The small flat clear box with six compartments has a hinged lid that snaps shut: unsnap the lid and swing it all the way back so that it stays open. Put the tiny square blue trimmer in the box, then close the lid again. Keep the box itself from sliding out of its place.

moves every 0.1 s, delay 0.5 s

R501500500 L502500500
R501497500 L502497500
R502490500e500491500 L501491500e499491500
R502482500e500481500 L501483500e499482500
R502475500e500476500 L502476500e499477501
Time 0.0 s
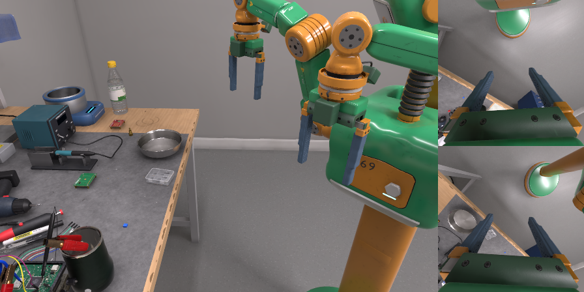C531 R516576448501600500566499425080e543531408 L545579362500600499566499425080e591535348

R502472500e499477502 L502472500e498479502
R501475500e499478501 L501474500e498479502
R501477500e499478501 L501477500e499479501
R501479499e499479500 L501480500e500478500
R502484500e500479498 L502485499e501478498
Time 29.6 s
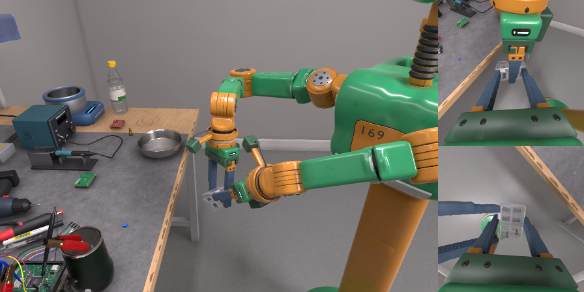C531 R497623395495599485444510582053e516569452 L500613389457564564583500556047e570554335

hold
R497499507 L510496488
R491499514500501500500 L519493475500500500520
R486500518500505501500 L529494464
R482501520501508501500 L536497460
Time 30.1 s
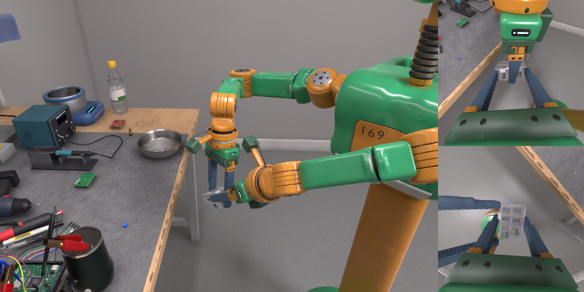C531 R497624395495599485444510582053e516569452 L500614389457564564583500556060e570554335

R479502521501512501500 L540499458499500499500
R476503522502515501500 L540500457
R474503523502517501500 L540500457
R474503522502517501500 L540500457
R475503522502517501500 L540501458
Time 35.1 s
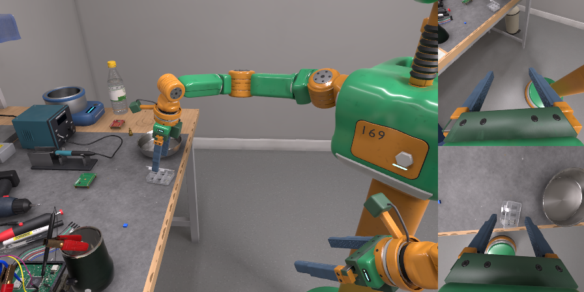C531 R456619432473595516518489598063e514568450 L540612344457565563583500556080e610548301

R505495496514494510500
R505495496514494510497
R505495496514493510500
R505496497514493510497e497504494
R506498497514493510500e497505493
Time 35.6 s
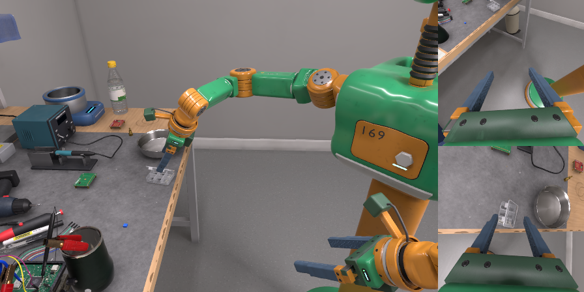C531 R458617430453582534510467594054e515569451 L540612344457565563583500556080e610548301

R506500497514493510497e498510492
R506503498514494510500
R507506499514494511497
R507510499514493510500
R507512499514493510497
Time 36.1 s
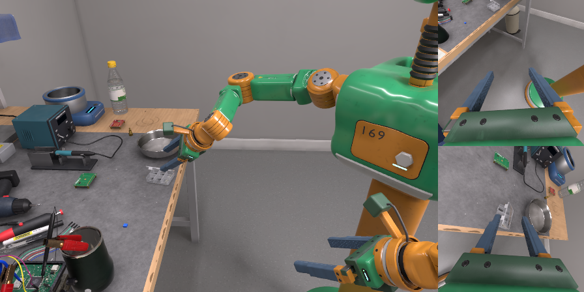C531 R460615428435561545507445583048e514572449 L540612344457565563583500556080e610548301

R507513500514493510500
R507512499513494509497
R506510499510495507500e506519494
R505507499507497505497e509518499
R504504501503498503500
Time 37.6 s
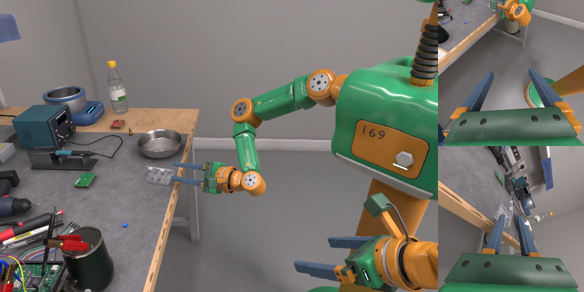C531 R465624427412514545515417554024e518588443 L540612344457565563583500556080e610548301

R500500501498500501495
R498499503496500501500
R495499504495500501500
R493500505496499501500
R492501505497499501500
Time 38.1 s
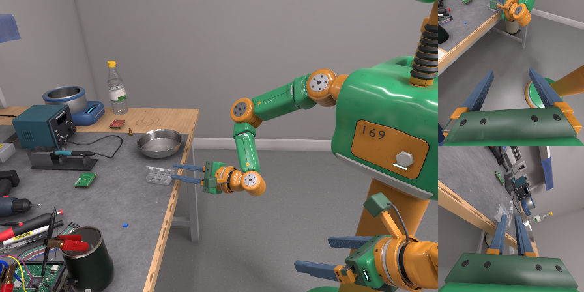C531 R465624427412514545514417554018e518588443 L540612344457565563583500556080e610548301

R492501505
R494501504
hold
R500499500
hold
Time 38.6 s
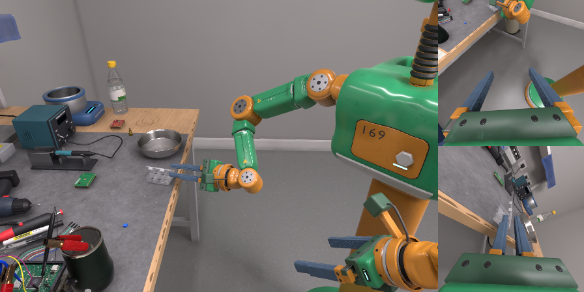C531 R462624429411516544515421559013e518586445 L540612344457565563583500556080e610548301

hold
R501499500500500500497
R501499500500500500496
hold
R502500500500500500497
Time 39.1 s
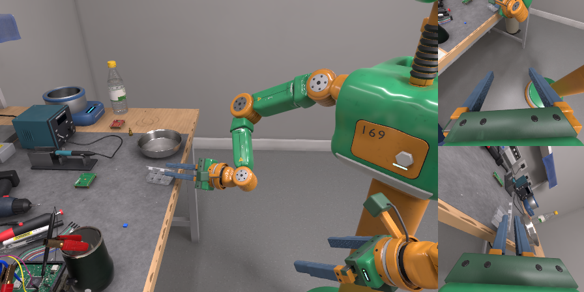C531 R460624430411516543515422560013e518586446 L540612344457565563583500556080e610548301

hold
hold
R501499501498500501500
R501498502494500502500
R502497503489500503496
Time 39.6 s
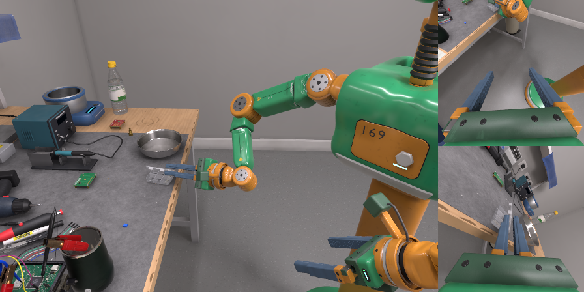C531 R460624430411516543515422560002e518586446 L540612344457565563583500556080e610548301

R502496503485500504500
R502495504482500504500
R502496505481501505509
R503497506480501505500
R503497506480500505500
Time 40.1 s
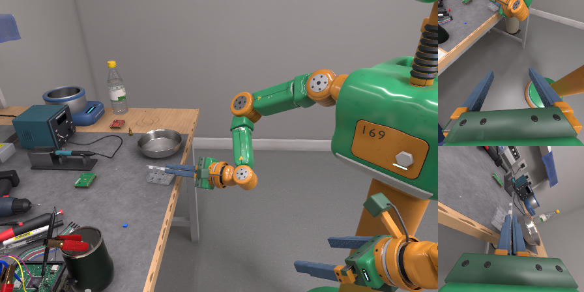C531 R460623431411517542517427566001e518585447 L540612344457565563583500556080e610548301

R502498506481500505509
R502499507481500505500
R502500507481500505509
R502500507481500504500
R502501507480501504500
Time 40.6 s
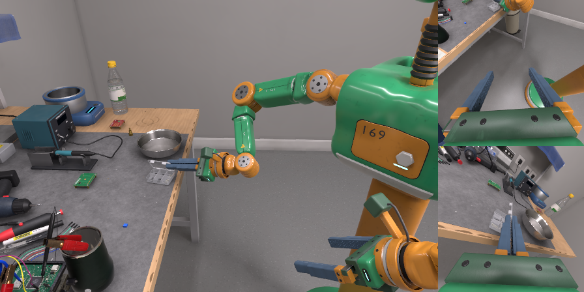C531 R461621433409523535522456587002e520579454 L540612344457565563583500556080e610548301

R502502507480501504500
R502502505485500503500
R501502502492500502500
hold
hold
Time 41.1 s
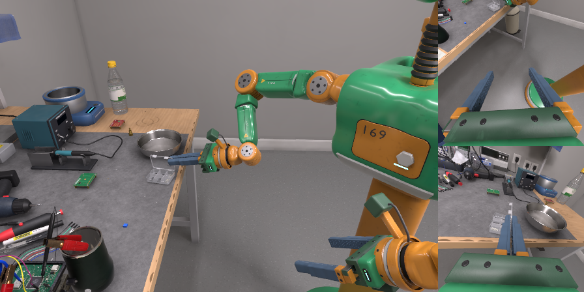C531 R462620436407525526524490597002e521572458 L540612344457565563583500556080e610548301

hold
R501502502492499501500
R502503505484499503500
R502503507481500504500
R502503507481501504500
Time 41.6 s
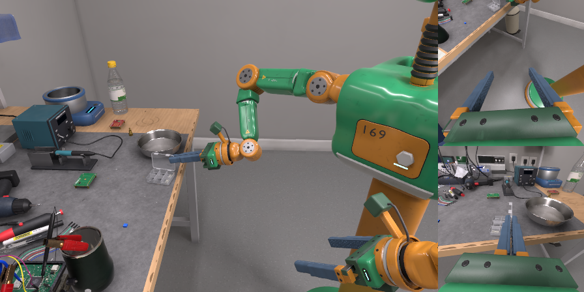C531 R462621438406525523525505597002e522570459 L540612344457565563583500556080e609548301

R502504507481501504500
R502504506481500505500
R502505506481500505500
R502505506481500504500
R502505506481500504500
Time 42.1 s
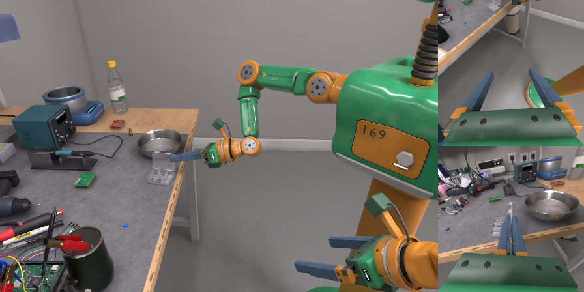C531 R463621440404524516523530593002e523567461 L540612344457565563583500556080e610548301

R502505505482500504510
R502503504485501504507
R502501503488501503500
R502502504488500503500
R502504504486500503500
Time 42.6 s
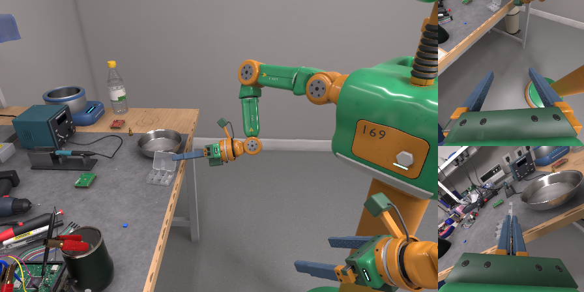C531 R463623443402520508518562576002e524566462 L540612344457565563583500556080e610548301

R502506504485500504500
R502506503485500504500
R502505503485500504500
R502504502485500504500
R502505502485500504500
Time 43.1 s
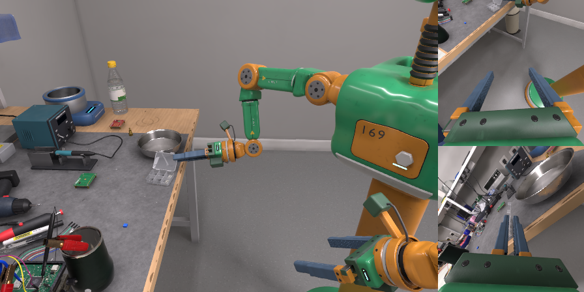C531 R464625445401515503514580558008e524569461 L540612344457565563583500556080e610548301

R502505501485500503500
R502505501485501503500
R501505501486501504500
R501503500491500503500
hold
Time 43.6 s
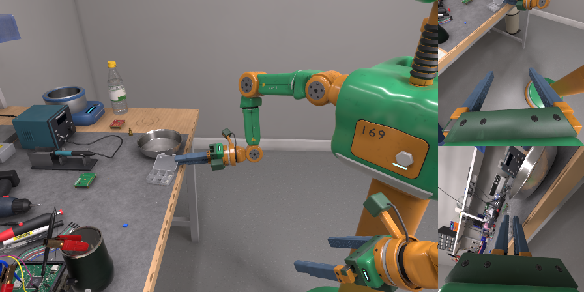C531 R464628446400508500508594533008e524575461 L540612344457565563583500556080e610548301

hold
R511499500
R519498500501500499518
R517493498504497497500
R510487495508495495500
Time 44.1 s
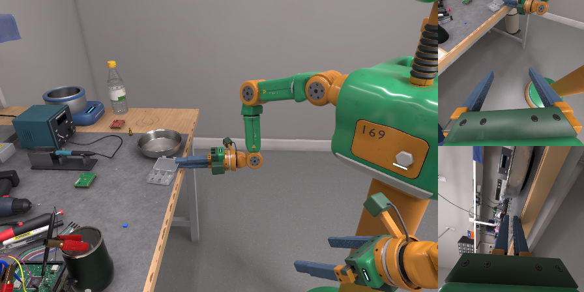C531 R464630446400503499503599515008e525579460 L540612344457565563583500556080e610548301

R506487493512492492500
R499481492514491492500
R496481489515490492500
R495483486515490492500
R493487483515490492500
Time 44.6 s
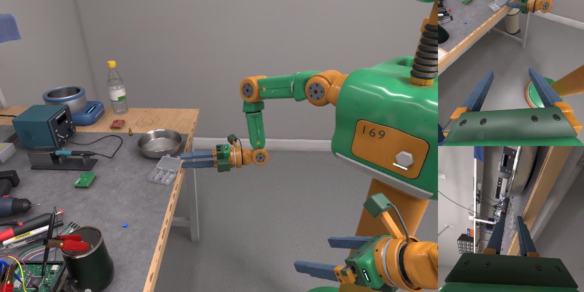C531 R470627445400508496506598521026e525574461 L540612344457565563583500556080e610548301

R491491480515491492500
R489496476515491492500
R488500473515490492500
R487503470514490492500
R487504469514490491500
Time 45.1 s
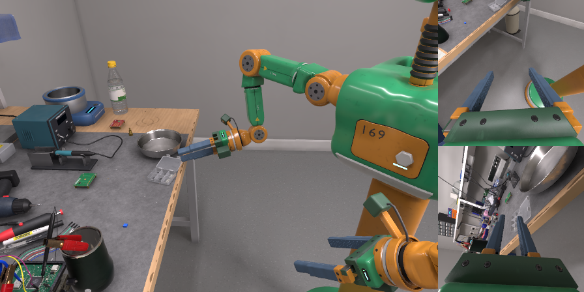C531 R467619439405526484515587547026e525555462 L540612344457565563583500556080e610548301

R487504469515490491500
R487503470515490492500
R487504470514491492500
R487504470514491492500e489514493
R489503473513492492500e489518493
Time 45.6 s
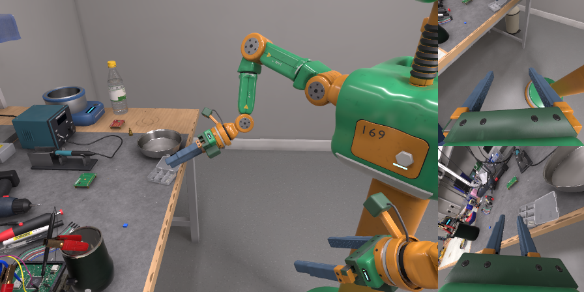C531 R460619425413545478518568571026e525549461 L540612344457565563583500556080e610548301

R490502479511493493500e487507486
R490503482511493493500e482488471
R489504477513492492500e478474452
R488504472514491491500
R487503471515491491500e486477432
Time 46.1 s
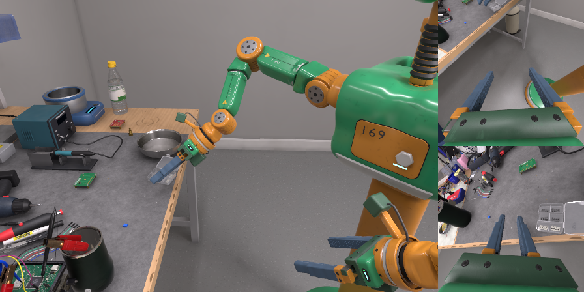C531 R453621409425563479513544589026e520553457 L540612344457565563583500556080e610548301

R486501472514491493500e492490439
R485500472514491494500e493509456
R487500475512492494500e492522472
R494502483510494493500e495520478
R497501491506496495500e499511480
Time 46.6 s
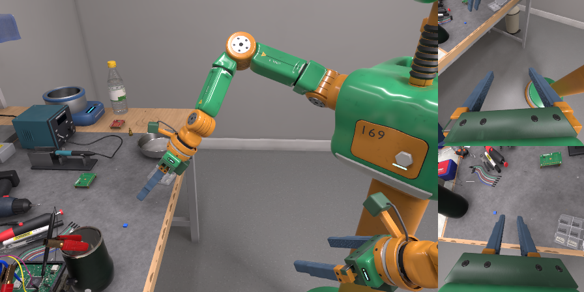C531 R447624396439578486504520598026e511542432 L540612344457565563583500556080e610548301

R499499497
hold
R502499502500500501500
hold
hold
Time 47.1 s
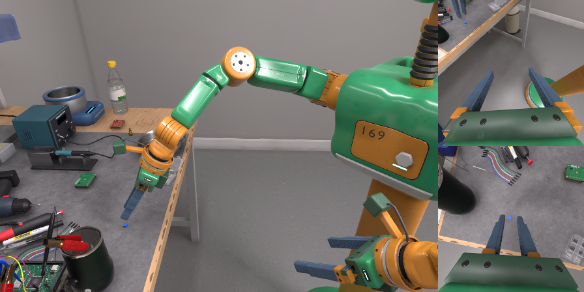C531 R442625384450586495492501600026e508548415 L540612344457565563583500556080e610548301

hold
hold
hold
hold
hold
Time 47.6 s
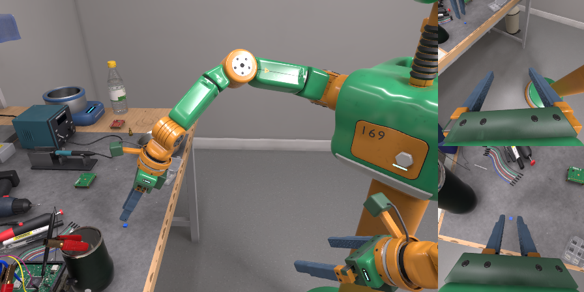C531 R442625384450586495491501600026e508548414 L540612344457565563583500556080e610548301

R501494500
R501490500
R502492500
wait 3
L501501500
R502498501e499505501 L501504501e501508499
Re500506503 L502508501
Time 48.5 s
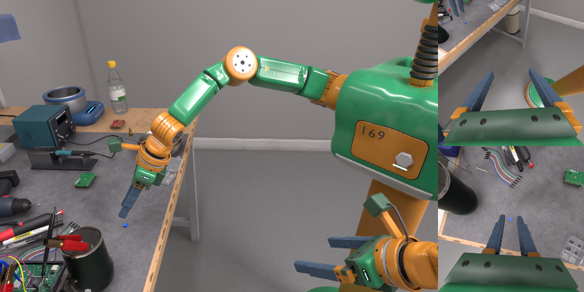C531 R442622384450586495491501600026e509547415 L540612344457565563583500556080e610548301

Re501509502 L502511500e500514499
Re501510501 L501514500e499515500
Re502512501 L501517500e499518500
Re502513501 L501519500e499520500
Re502514501 L501520500e499521500
Re502514501 L501519500e499521500
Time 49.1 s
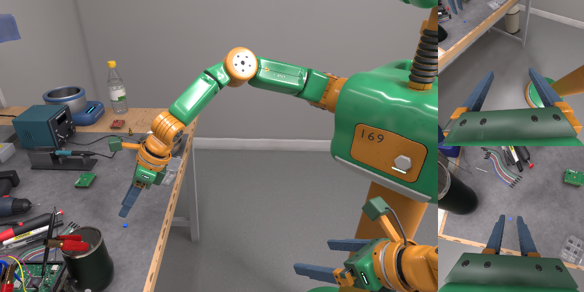C531 R442622384450586495491501600026e509548416 L540615344457565563583500556080e610552301

Re502514500 L501518500e499520500
R502500500e501513499 L501517500e499518500
Re501511499 L501514500e499515500
R501500500 L502511500e499511500
L502507500e498508500
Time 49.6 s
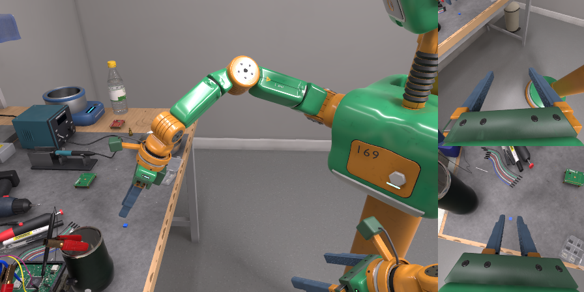C531 R442622384449586495491501600026e511554418 L540625344457565563583500556080e610562301

hold
hold
R501502501500501500500 L501500501
R499507501500503501500
R497513501501506503500e496510494
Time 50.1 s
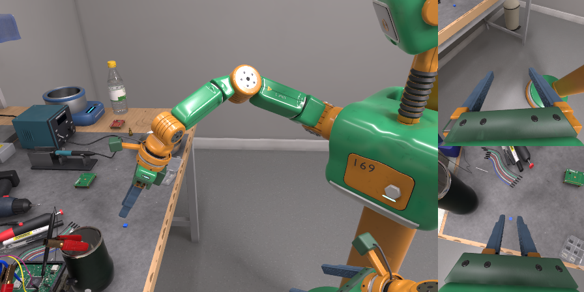C531 R442622384449586495491501600026e512558419 L540631344457565563583500556080e610569301

R496516500501508504500e495514493
R496518501500508504500e495514492
R498516501500505503500e496512494
R500513501
R501510501500501501500
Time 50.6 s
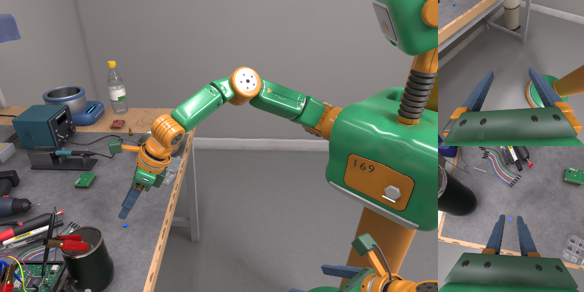C531 R441625384448585498495500600026e511560417 L540631344457565563583500556080e610569301

R501507500
hold
hold
hold
R502500501500500500497
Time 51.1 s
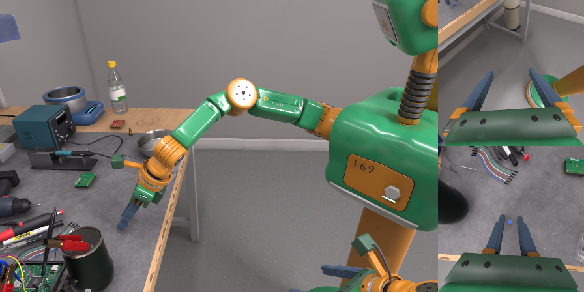C531 R439633385444583502504500600026e509565415 L540632344457565563583500556080e610569301

L501500500
R502499501500500500497
hold
R501500500500500500497
hold
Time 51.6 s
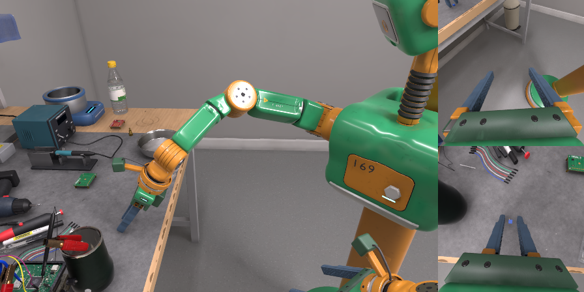C531 R439634384444583502504500600023e509566415 L540632344457565563583500556080e610569301

R502499500500500500497
hold
R502500500500500500497
hold
R501499501500500500497
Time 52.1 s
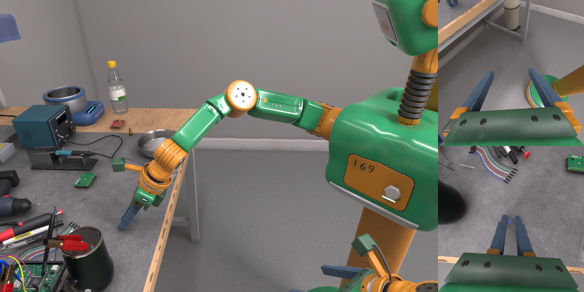C531 R439634385444583502504500600017e509566415 L540632344457565563583500556080e610569301

hold
hold
R502500500
hold
hold
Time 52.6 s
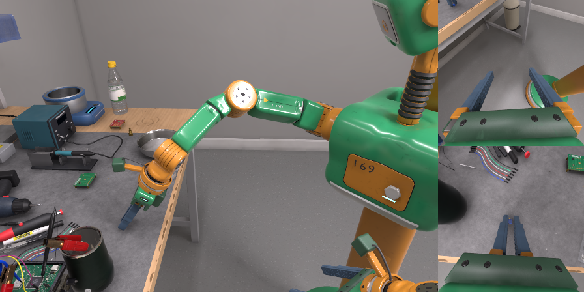C531 R439633385445583502504500600009e509566415 L540632344457565563583500556080e610569301

R502486501
R503474506
R508476523
R513487541
R517495551e509492552
R518499553
R518501553
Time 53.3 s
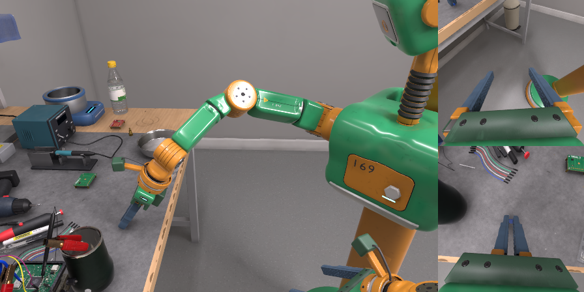C531 R439630385445583502504500600009e510563417 L540632344457565563583500556080e610569301

R517501552
R516501548
R515502542501500499500e520514534
R512505531e516505521
R509508521e510501511
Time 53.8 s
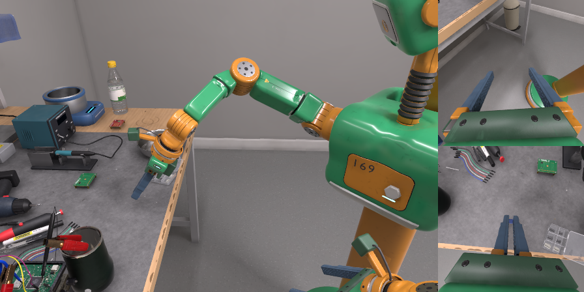C531 R446625407444583501503500600009e516560443 L540632344457565563583500556080e610569301

R506508511
R503504505
hold
hold
hold
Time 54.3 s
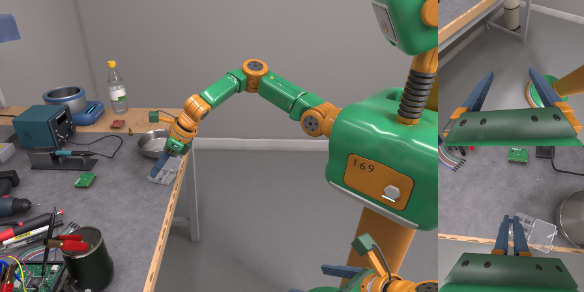C531 R452626427444583501503501600009e524566459 L540631344457565563583500556080e610569301

hold
R502503501
R502507502500500500509
hold
hold
hold
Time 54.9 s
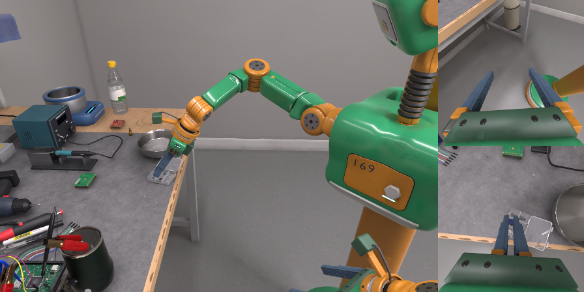C531 R452627429445583502504500600009e524566459 L540632344457565563583500556080e610569301

hold
hold
hold
R502498500 L501498500
R502492500e500494500 L501492500e500493500
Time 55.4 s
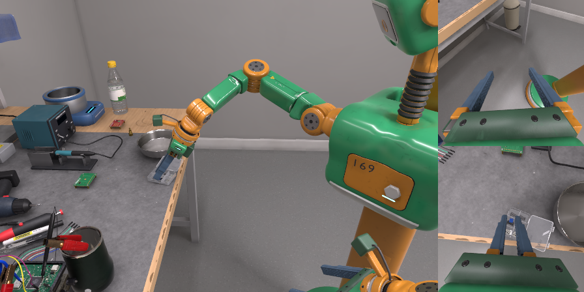C531 R452629430445583502504500600018e524567459 L540632344457565563583500556080e610569301

R502484500e500486500 L502485500e500486500
R501477500e500480500 L502478500e500480500
R501474500e500478500 L501474500e500477500
R501475501e500478500 L501475500e500477500
R501477500e500479500 L501478500e499478500
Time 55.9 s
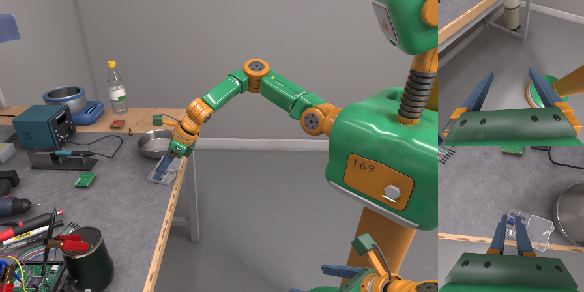C531 R453628430445583502504500600018e525566459 L540630344457565563583500556080e610568301

R501478500e500480500 L501480500e499479500
R502479500e500480500 L501480500e499480500
R502480500e500480500 L502480500e500480500
R502480500e499481500 L502480500e500481500
R501479500e499481500 L501479500e499480500
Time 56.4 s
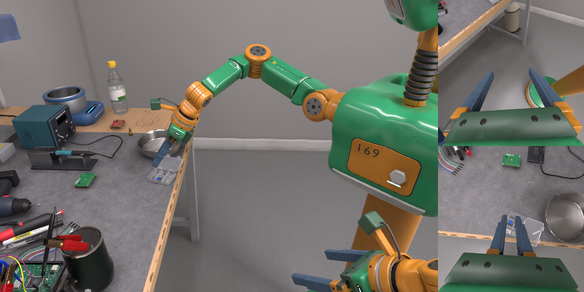C531 R452616430445583502504500600018e525554459 L540618344457565563583500556080e611556301

R501479500e499480500 L501479500e499480500
R501481500e499481500 L501481500e499480500
R502485500e499483500 L502486500e498483499
Le499492499
hold
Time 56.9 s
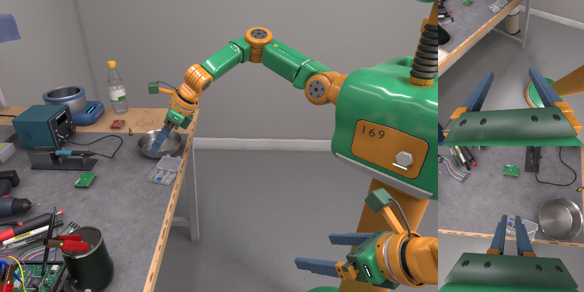C531 R453605430445583502504500600018e525543459 L540607344457565563583500556080e611546301

hold
L501499500
hold
R502499501500500501495
R504501501500504502500
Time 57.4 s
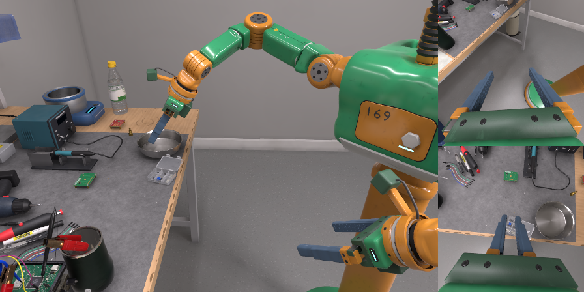C531 R453600430445583502504500600018e524537459 L540602344457565563583500556080e610539300

R506503501500508502500
R509506502500513503500
R511508503500516504500
R512509502499518505500
R512509503499518506500
R512509504497517508500
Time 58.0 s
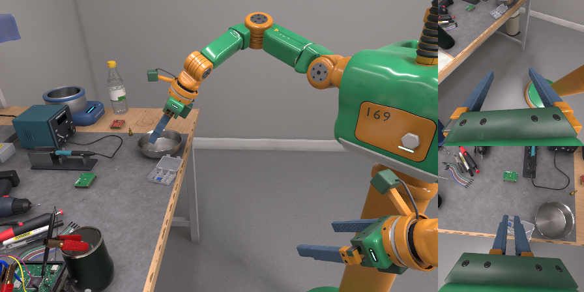C531 R453600430443582504507500600013e524537459 L540602344457565563583500556080e610539301

R511509505495515510500
R511508505493513512500
R511507505491510513500
R510506505490508514500
R510506506490507514500
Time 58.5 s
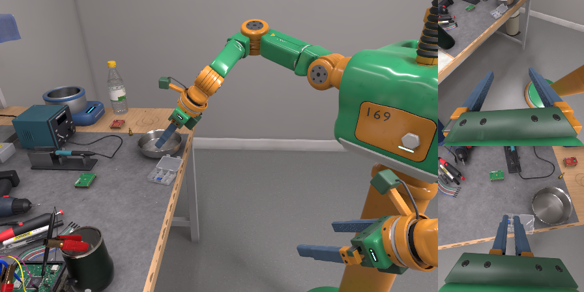C531 R458605431440577520536503593013e522543459 L540602344457565563583500556080e610539301

R509506506490507514500
R509506506490507514500
R510506505489506515500
R510506505489505515500
R510508506488503514500
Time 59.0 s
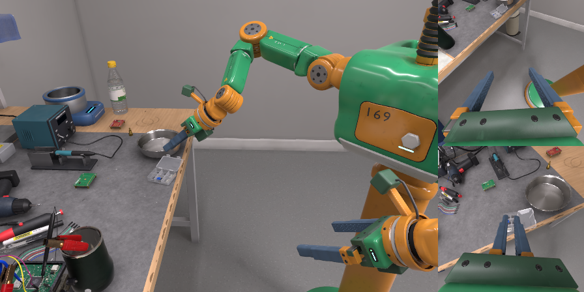C531 R463609434428565522549526583013e523542459 L540602344457565563583500556080e610539301

R509509506487501513500
R509510506486499512500
R510510506485497511500
R510510506485496511500
R509510506485496511500
